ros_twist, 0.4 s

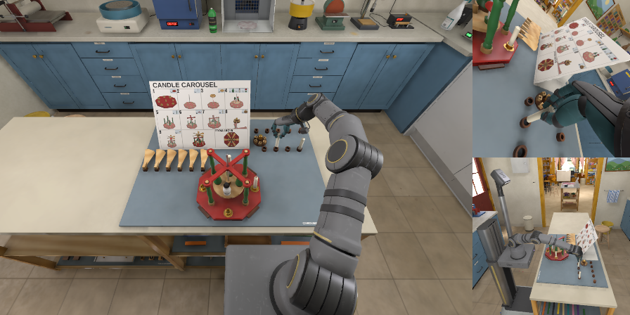R 622 -26 110, -1 0 -100, 48 88 0, 6, tips 13 31 104, 20 49 105, 5 51 105. Base. Head 0 52. Camera 16 158 721, 62 0 -78, 0 -100 0

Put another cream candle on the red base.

twist: {linear: {x: -0.182, y: 0.044, z: 0.109}, angular: {x: -0.08, y: 0.09, z: 0.65}}
gripper: {position: 0.000}
thumb: {thumb_x: -0.002, thumb_y: 0.005, thumb_z: -0.002}
index: {index_x: -0.001, index_y: -0.005, index_z: -0.001}
middle: {middle_x: 0.000, middle_y: -0.003, middle_z: -0.001}
cmd_vel: {linear: {x: 0.000, y: 0.000}, angular: {z: 0.000}}
head: {pan: 0.00, tilt: 0.00}
